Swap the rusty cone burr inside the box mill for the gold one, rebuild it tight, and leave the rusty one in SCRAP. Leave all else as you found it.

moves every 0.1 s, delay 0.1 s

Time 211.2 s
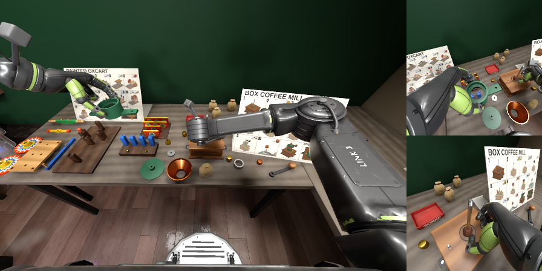C547 R505612356476587543587500549025t516519607i516574607m506544574r490540566l478539560e567554311 L429560335550587498497500400052t515488624i524420625m506420625r490457556l478458551e368548250 E500547

R496511508
R497513506
R499513503500500500500
R501511500t501505500i501494501
R501506498t501511500i501488501
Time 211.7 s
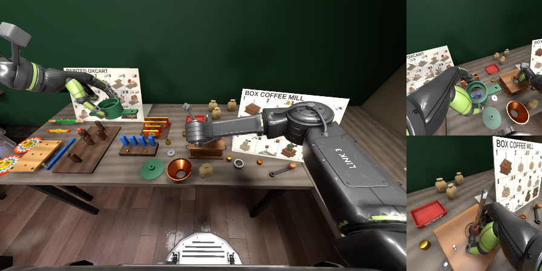C547 R503619360477587542587500549025t516519607i516574607m506544574r490540566l478539560e564558311 L429560335550587498497500400052t515488624i524420625m506420625r490457556l478458551e368548250 E500547

R501502499t501511500i501488500
Rt501509500i501494500
Rt500497499i501498499
Rt500501497i501493496m500500498r500500498l501500498
R502500500t500506496i502489494m501500497r500500497
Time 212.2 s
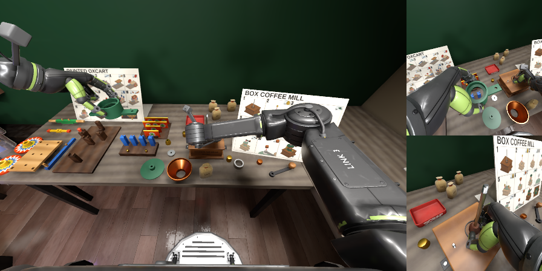C547 R503620360476587543587500549014t517525607i518565609m506543574r490540566l478539560e564559311 L429560335550587498497500400052t515488624i524420625m506420625r490457556l478458551e368548250 E500547

Rt500510496l501500497
Rt501512496i502488495m500500497r500500497l501500497
Rm500500497r500500497
Ri502487494m500500497r500500497l500500498
R501498499m500500497r500500497l500500498 Lt504471494
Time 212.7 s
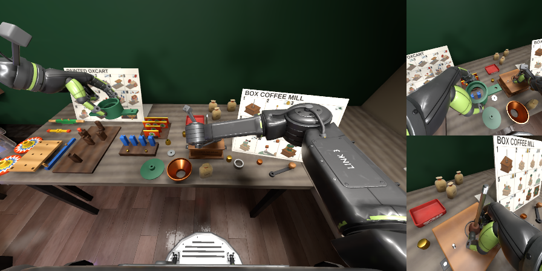C547 R503620360476587543587500549013t517526607i518564608m506544569r490540562l479539556e564559311 L429560335550587498497500400052t515488624i524420625m506420625r490457556l478458551e368548250 E500547

R501492499
R501483499t500509496i502489495m500500497r500501497l500501498
R501475499t500505497i501492497m500500497l500501498
R501471499t500506496i501491496
R501469500t500505496i501492496m500501498r499501498l500501499
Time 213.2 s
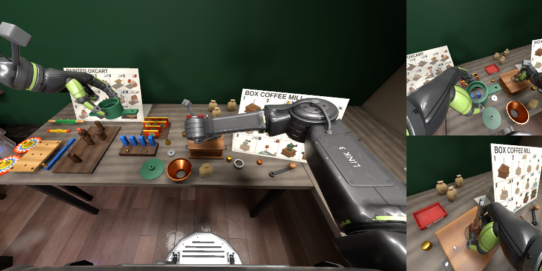C547 R503613360476587543587500549013t517526608i518564609m506544564r491541558l479540552e564555311 L429560335550587498497500400052t516488624i524420625m506421625r490457556l478458551e368548250 E500547

R501469500t499503497i501493497l500501499
R501469499t500504497m500501499
R501469499t500505497i502491496r500502499l500501499
R501470499t500507496i502490495
R502470499t500508496i502489495 Lt502470494
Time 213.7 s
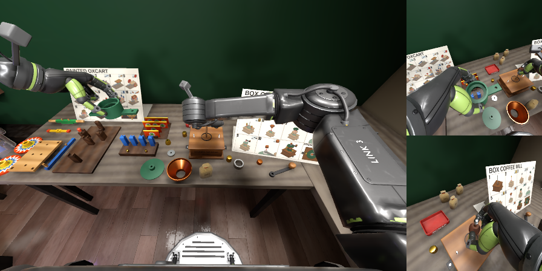C547 R503597360476587543587500549013t518526607i518564609m506545563r490542556l478542551e566547311 L429560335550587498497500400052t516488624i524420625m506421625r490457556l478458551e368548250 E500547

R502470499t500509495i502488494
R501470500t500510495i502487493
R501475500
R501482499
R501490498
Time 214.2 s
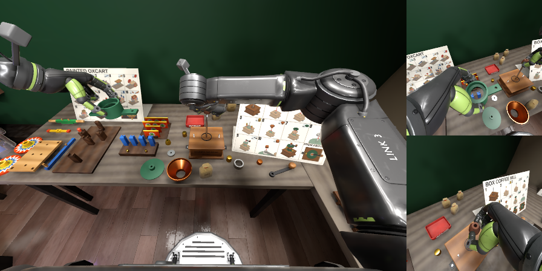C547 R503583360476587542587500549013t518526607i517564609m506545563r490543556l478542551e566538309 L429560335550587498497500400052t515488624i524420625m506420625r490457556l478458551e368548250 E500547

hold
R501499499
hold
B501500501
B507499509
B518497523
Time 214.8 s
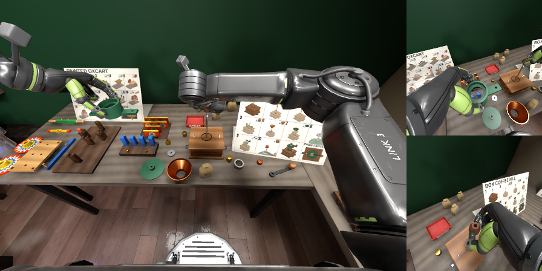C547 R503581360476587543587500549013t518526607i517564609m506545563r490543556l478542551e566537309 L429560335550587498497500400052t515488624i524420625m506420625r490457556l478458551e368548250 E500547

B531495539
Lt501471494 B541494552
B548494560
B551494564
B549494563
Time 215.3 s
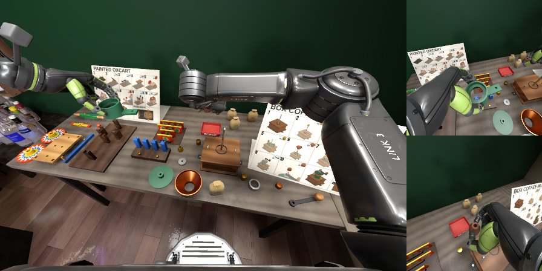C547 R503581360476587542587500549013t518526607i517564609m506545563r490543556l478542551e567538305 L429560336550587498497500400052t514488624i524420625m506420625r490457556l478458551e368548251 E500547

B544495556
B535496545
B524497531
B511498514
hold
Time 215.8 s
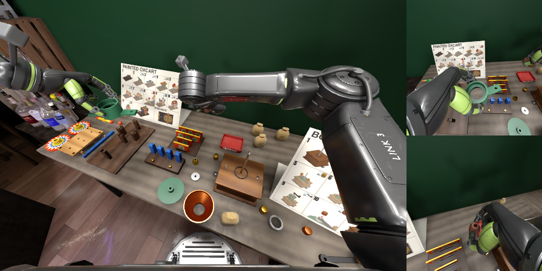C547 R503581359477588542587500549013t518526607i517564609m506545563r490543556l478542551e566537306 L429560334550587498497499400052t514488624i524420625m506420625r490457556l478458551e368548248 E500547

hold
Lt504471494
hold
hold
hold
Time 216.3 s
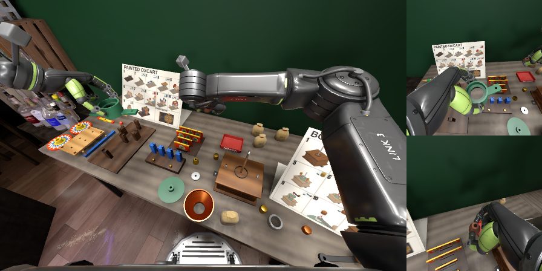C547 R503581360476587543587500549013t518526607i517564609m506545563r490543556l478542551e566537309 L429560335550587498497500400052t515488624i524420625m506420625r490457556l478458551e368548250 E500547

hold
hold
R507504499499501500500 L501498498
R513511500497503499500
R522520501495505498500e506500499
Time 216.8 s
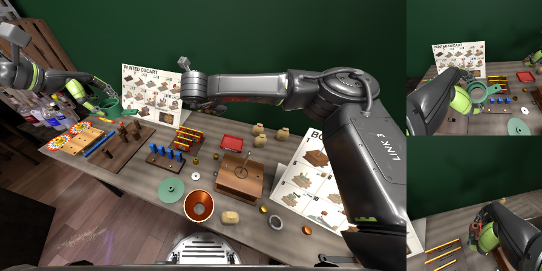C547 R505583360477588542588500548013t518526607i517564609m506545563r490543556l478542551e567538309 L429560335550587498497500400052t515488624i524420625m506420625r490457556l478458551e368548250 E500547

R528526502494506498500e510499498
R533531502493507498500
R536536502492508497500
R536538502492508497500
R534539502492508497500
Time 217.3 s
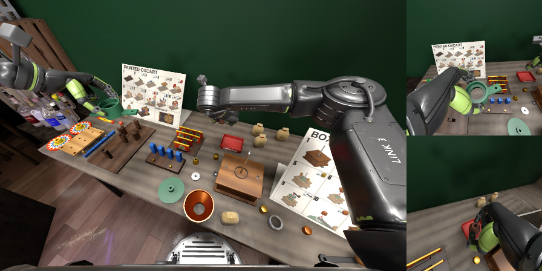C547 R521600361486594532593501536013t518526607i517564609m506545563r490543556l478542551e573542309 L429560335550587498497500400052t515488624i524420625m506420625r490457556l478458551e368548250 E500547

R532540502492509497500
R530540502493508497500
R525539501495506497500
R518536500496504498500
R510528500
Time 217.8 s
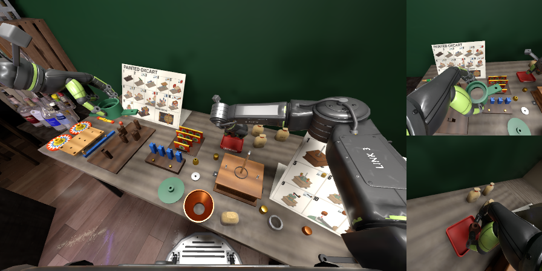C547 R537623362495598521597500523013t518526607i517564609m506545563r490543556l478542551e577553309 L429560335550587498497500400052t515488624i524420625m506420625r490457556l478458551e368548250 E500547

R504518499
R501508499
hold
R501499499
Rt499510494
hold
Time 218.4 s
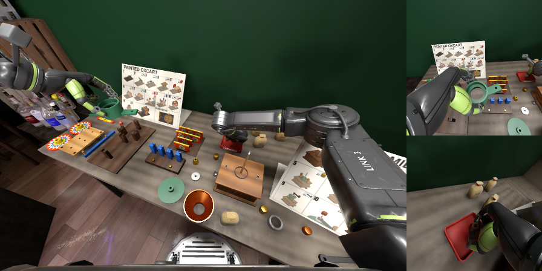C547 R538630363496598520598500522013t518526607i517564609m506545563r490543556l478542551e576558309 L429560335550587498497500400052t515488624i524420625m506420625r490457556l478458551e368548250 E500547

R500501499
R499503499
R499504499
R500504500
R501505500
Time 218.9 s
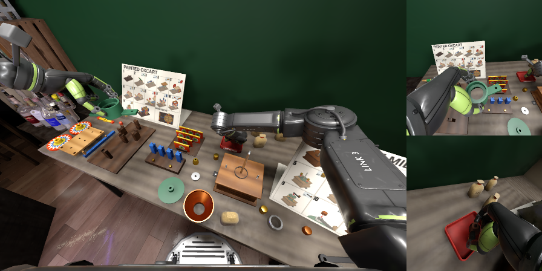C547 R538632363496598520598500522013t517527607i517564609m506545563r490543556l478542551e576559309 L429560335550587498497500400052t515488624i524420625m506420625r490457556l478458551e368548250 E500547

R501505499
R501504498
R501504499
R501504499
R500504499
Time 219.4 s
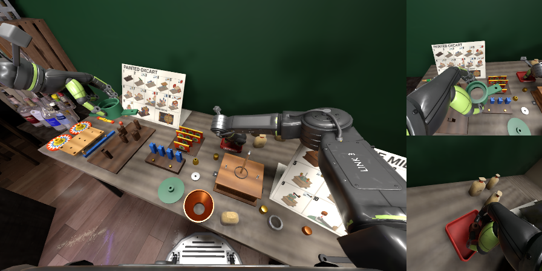C547 R538635363496598520598500522013t517527607i517564609m506545563r490543556l478542551e575561309 L429560335550587498497500400052t515488624i524420625m506420625r490457556l478458551e368548250 E500547

R500504499
R501505499
R501504499
R501504499
R501504499
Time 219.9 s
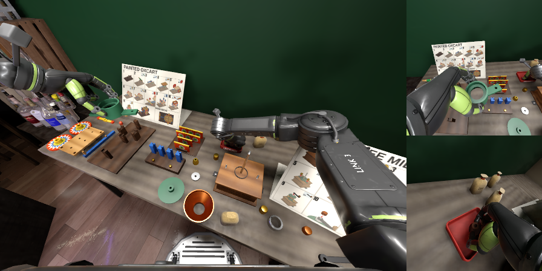C547 R537638363496598520598500522013t517527607i517564609m506545563r490543556l478542551e574563309 L429560335550587498497500400052t515488624i524420625m506420625r490457556l478458551e368548250 E500547

R501504499
R501502499
R501499499
hold
hold
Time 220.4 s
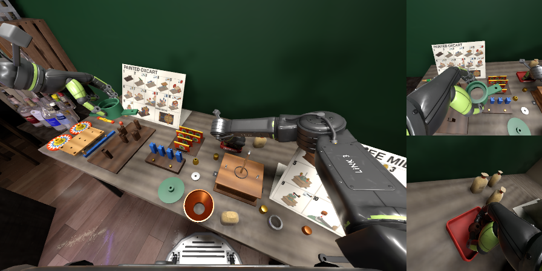C547 R537639363496598520598500522013t517527607i517565609m506545563r490543556l478542551e574563309 L429560335550587498497500400052t515488624i524420625m506420625r490457556l478458551e368548250 E500547

hold
hold
hold
Re497495501
Re493486503
Re489479504
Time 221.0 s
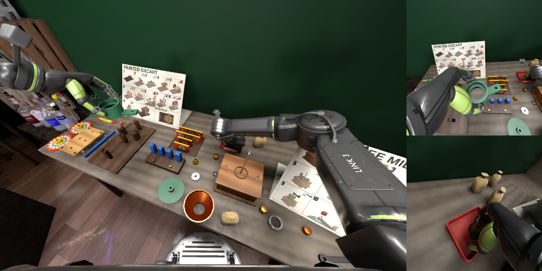C547 R537639363496598520598500522013t517527607i517565609m506545563r490543556l478542551e574563309 L429561335550587498497500400052t515488624i524420625m506420625r490457556l478458551e368548250 E500547

Re489478503
Re487479503 Le500500500
Re482477503
hold
Re496495500
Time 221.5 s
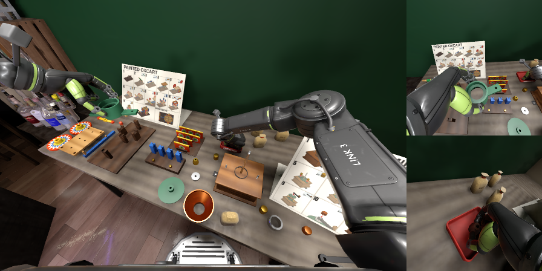C547 R538639363496598521598500522013t517527607i517565609m506545563r490543556l478542551e567551311 L429560335550587498497500400052t515488624i524420625m506420625r490457556l478458551e368548250 E500547

hold
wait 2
Rt499509496
Rt499504498i501494497
Rt500499500i500501500
Rt500497500i500503500
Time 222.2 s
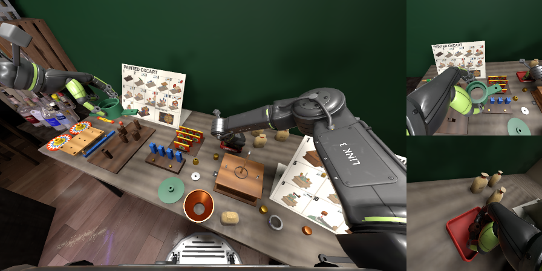C547 R538639363496598520598500522013t517527607i517564609m506545563r490543556l478542551e566549311 L429560335550587498497500400052t515488624i524420625m506420625r490457556l478458551e368548250 E500547

Rt500495500i500505500
hold
Rt500500499m500499504r500498504l500499503
Ri500501499m500499506r500499504
Rm500500507r500498507l501498506
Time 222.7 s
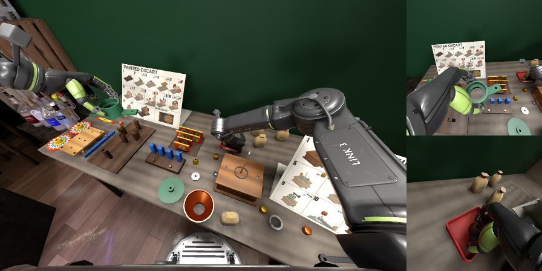C547 R538639363496598520598500522020t517522607i517569609m506544563r490543556l478542551e566549311 L429560335550587498497500400052t515488624i524420625m506420625r490457556l478458551e368548250 E500547

R501494499t500501500m500500506l500499503
R501486499t499498500i499502499m500500505r500500504l500500503e507499499
R501477499501499501500t499496500i499505500m500500504r500500502l500500502e511494498
R501471498501498501500m500500502r500500502e510486497
R495466494502495501500t500497500
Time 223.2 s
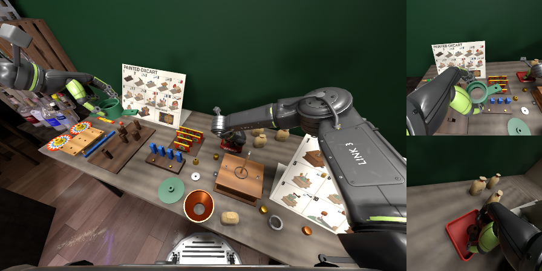C547 R538634363495598521597500523021t516522606i517572608m506544573r490541564l478540557e569548310 L429561335550587498497500400052t515488624i524420625m506420625r490457556l478458551e368548249 E500547

R488465489504492502500r500500502l501500501
R477470482506489503500
R468477476507488504500
R462486472507487504500l500499501
R460494470506487504500
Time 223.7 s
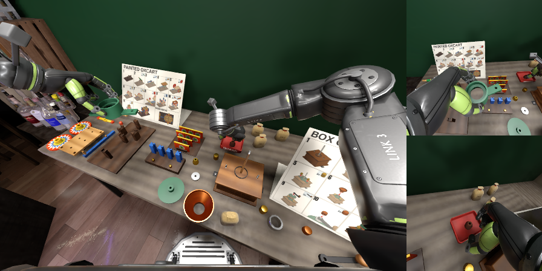C547 R527618356487595528592502538025t516519606i516575608m506544574r490541566l479540559e572536308 L429560335550587498497500400052t515488624i524420625m506420625r490457556l478458551e368548250 E500547

R460501470506487504500e486509505
R461506470507487504500e485518507
R462512471507487504500
R462516472506487504500
R468520475505489503500e477525505
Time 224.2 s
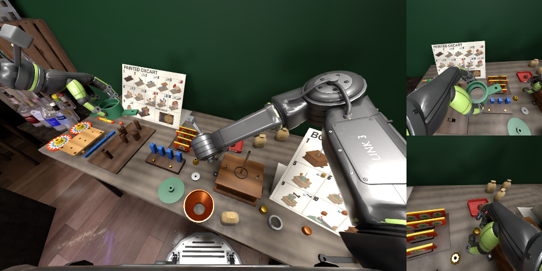C547 R505620340473590534580501560025t516519606i516575608m506544574r490541566l478539560e564541310 L429561335550587498497500400052t515488624i524420625m506420625r490457556l478458551e368548250 E500547

R477524481503494502500e483532504
R488523489501498501500e487527502
R496518496e493517501
R500511499
hold
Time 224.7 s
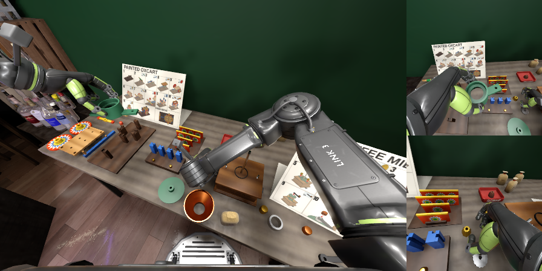C547 R494631332467587535573500568025t516519606i516575608m506544574r490541566l478539560e555553312 L429560335550587498497500400052t515488624i524420625m506420625r490457556l478458551e368548250 E500547

hold
R498503504
R495507508
R494511509
R494513508
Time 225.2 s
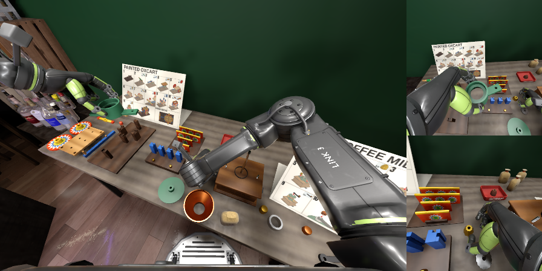C547 R492634334467587535573500568025t516519606i516575608m506544574r490541566l478539560e554556312 L429560335550587498497500400052t515488624i524420625m506420625r490457556l478458551e368548250 E500547

R497513504501500500500
R500511500t501505500i501494500
R501507499t501511500i501488500
R501503499i501488500
Rt500503501i501495500
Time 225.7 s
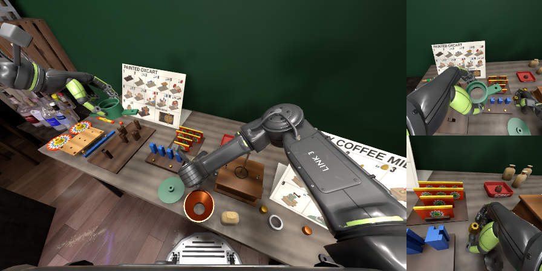C547 R491641337467587536573500568018t517523606i517569608m506544574r490541566l478539560e551560312 L429560335550587498497500400052t515488624i524420625m506420625r490457556l478458551e368548250 E500547

Rt499497499i500497498
Rt499501498i501493496m500500498r500500497l500501498
Rt500507496i502489494m500500497l501500497
Rt501509497i502491496m500500497r500500497l501501497
Rt501512496i502488496m500500497r500500497l501501497
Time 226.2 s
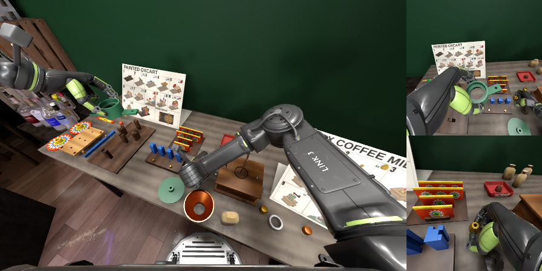C547 R491641337467587536573500568015t517524606i518564607m506544572r490541564l479539558e551560311 L429560335550587498497500400052t515488624i524420625m506420625r490457556l478458551e368548250 E500547

Rm500500497r500500497
Rm500500497r500500497l500500498
R501498499m500500497r500500497l500500498
R501491499
R501482499i503487494m500500497r500501497l500501498
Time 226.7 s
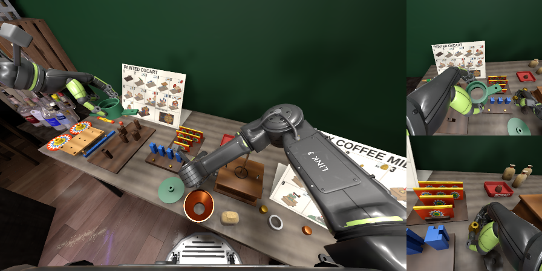C547 R491640337467587536573500568013t518526607i517564608m506544567r490541560l479540554e551560312 L429560335550587498497500400052t515488624i524420625m506420625r490457556l478458551e368548250 E500547

R501473499
R502468500
R502465500500501500500i501487493m500501498r499501498l500501499
R503462502500502500500
R507457508500504500500
